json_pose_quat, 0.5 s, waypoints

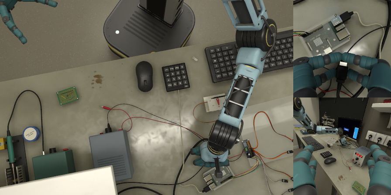R 413 -89 295, -2 100 -7, 99 3 15, 112, tips 19 -66 131, 19 66 131, -19 66 131, -19 -66 131. L 466 554 19, 37 23 -90, 55 -83 1, 0, tips 19 6 108, 19 -7 109, -19 -18 110, -19 16 109. Camera 494 322 1003, -10 -7 -99, -56 83 0
{"right": {"position": [0.413, -0.089, 0.295], "rotation": [0.450, -0.473, -0.558, -0.512], "gripper": 0.112, "thumb": [0.019, -0.066, 0.131], "index": [0.019, 0.066, 0.131], "middle": [-0.019, 0.066, 0.131], "ring": [-0.019, -0.066, 0.131]}, "left": {"position": [0.466, 0.554, 0.019], "rotation": [0.060, -0.933, -0.281, -0.214], "gripper": 0.000, "thumb": [0.019, 0.006, 0.108], "index": [0.019, -0.007, 0.109], "middle": [-0.019, -0.018, 0.110], "ring": [-0.019, 0.016, 0.109]}}

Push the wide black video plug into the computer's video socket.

{"right": {"rotation": [0.450, -0.472, -0.558, -0.512]}, "left": {"position": [0.459, 0.573, 0.015], "rotation": [0.133, -0.819, -0.522, -0.200], "thumb": [0.019, 0.006, 0.107], "index": [0.019, -0.005, 0.108], "middle": [-0.019, -0.015, 0.108], "ring": [-0.019, 0.014, 0.108]}}
